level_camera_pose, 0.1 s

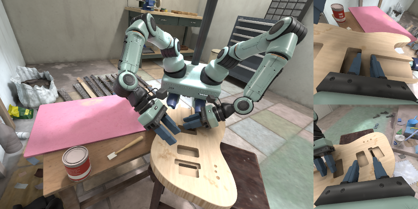R 94 340 345, 75 59 -30, -37 0 -93, 42. L 177 402 487, -80 59 14, 17 0 99, 29. Camera 546, 6 55 83, 99 -11 0
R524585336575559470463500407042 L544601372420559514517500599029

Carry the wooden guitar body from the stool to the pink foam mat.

L545600375424559528535500594018
